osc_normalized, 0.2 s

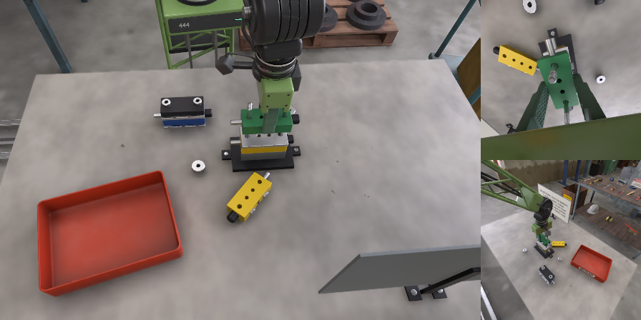R 811 42 121, 0 0 -100, -99 12 0, 44. Base. Camera 1205 -108 638, -52 13 -85, 21 98 3

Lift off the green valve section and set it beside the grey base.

[-0.003, -0.001, 0.167, 0.000, 0.000, 0.000, 0.35, 0.000, 0.000, 0.000]
